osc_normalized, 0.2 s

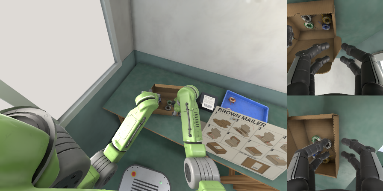R 535 -86 893, 24 3 -97, -96 -12 -24, 29, tips 18 -23 147, 18 22 147, -18 22 147, -18 -23 147. L 524 89 992, 68 6 -73, -5 100 3, 26, tips 18 21 147, 18 -21 146, -18 -21 147, -18 21 146. Base. Camera 103 18 1578, 57 16 -81, 26 -96 0

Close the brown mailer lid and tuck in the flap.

[0.042, 0.004, -0.077, 0.000, 0.001, 0.022, 0.54, 0.000, 0.000, 0.000, 0.000, 0.000, 0.000, 0.000, 0.000, 0.000, 0.000, 0.000, 0.000, 0.071, 0.167, 0.018, 0.074, -0.022, -0.210, 0.57, 0.000, 0.000, 0.000, 0.000, 0.000, 0.000, 0.000, 0.000, 0.000, 0.000, 0.000, 0.000, 0.000, 0.000, 0.000]
